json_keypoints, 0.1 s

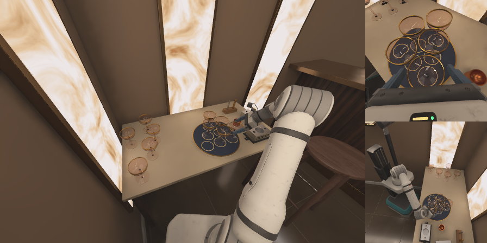R 625 -161 118, 22 62 -75, 94 -34 -1, 110. Base. Head 3 40. Camera 9 154 662, 77 3 -64, 4 -100 0
{"arm": {"points": [599.1, -235.7, 209.1, 564.1, -139.1, 119.2, 686.2, -183.7, 117.8]}, "base": [0.0, 0.0, 0.000], "head": [0.044, 0.694]}

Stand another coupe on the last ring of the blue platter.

{"arm": {"points": [596.4, -238.7, 221.8, 561.4, -142.3, 131.8, 683.5, -186.8, 130.6]}}
